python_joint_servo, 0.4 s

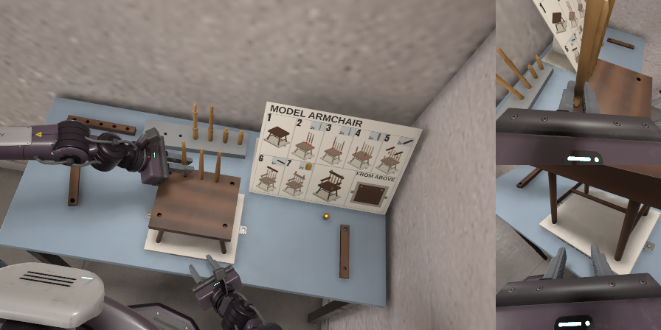R joints 62 70 -125 133 16 -18 -133, 331 -64 72, 47 67 -58, 82 -57 0, 40. L joints 95 64 -107 124 -22 -7 -93, 506 61 229, 47 -67 -57, -82 -58 0, 12. Torso joints 668. Base. Camera 99 -167 1191, 44 9 -89, 39 -91 10
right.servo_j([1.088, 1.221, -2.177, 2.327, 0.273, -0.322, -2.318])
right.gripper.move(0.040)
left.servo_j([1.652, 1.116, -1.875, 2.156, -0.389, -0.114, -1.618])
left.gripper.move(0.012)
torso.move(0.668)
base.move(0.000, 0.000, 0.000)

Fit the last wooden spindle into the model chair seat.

left.servo_j([1.607, 1.103, -1.892, 2.139, -0.344, -0.132, -1.659])
left.gripper.move(0.000)
